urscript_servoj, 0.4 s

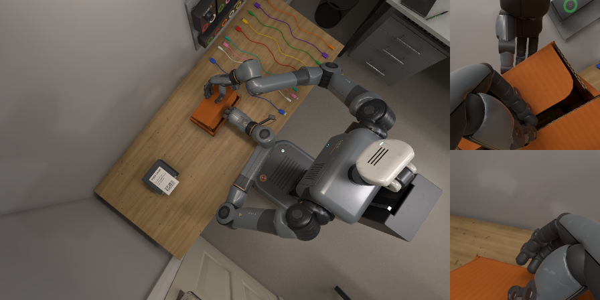R joints 39 33 -37 104 47 -62 68, 621 14 961, -11 64 -76, 99 5 -11, 27, tips 18 27 123, 26 70 124, 6 70 125, -15 70 121. L joints 41 41 -77 120 -20 -84 98, 526 9 912, 50 -6 -86, -86 -7 -50, 0, tips 17 -41 123, 24 -53 124, 6 -49 124, -13 -52 121. Torso joints 637. Base. Camera 394 239 2068, 5 -7 -100, -81 -59 0
servoj([0.6810, 0.5778, -0.6504, 1.8178, 0.8174, -1.0825, 1.1815]) # right
rq_move(184) # right
set_thumb([0.018, 0.027, 0.123]) # right
set_index([0.026, 0.070, 0.124]) # right
set_middle([0.006, 0.070, 0.125]) # right
set_ring([-0.015, 0.070, 0.121]) # right
servoj([0.7163, 0.7196, -1.3455, 2.0994, -0.3449, -1.4700, 1.7140]) # left
rq_move(255) # left
set_thumb([0.017, -0.041, 0.123]) # left
set_index([0.024, -0.053, 0.124]) # left
set_middle([0.006, -0.049, 0.124]) # left
set_ring([-0.013, -0.052, 0.121]) # left
set_torso([0.637])
set_base([0.000, 0.000, 0.0000])

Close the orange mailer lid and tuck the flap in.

servoj([0.6809, 0.5856, -0.6816, 1.8426, 0.7739, -1.1119, 1.1890]) # right
rq_move(163) # right
set_thumb([0.015, 0.018, 0.124]) # right
set_index([0.026, 0.070, 0.125]) # right
servoj([0.7176, 0.7196, -1.3444, 2.0984, -0.3427, -1.4683, 1.7127]) # left
rq_move(254) # left
set_thumb([0.017, -0.043, 0.122]) # left
set_index([0.024, -0.052, 0.124]) # left
set_middle([0.006, -0.050, 0.124]) # left
set_base([0.000, 0.000, 0.0002])
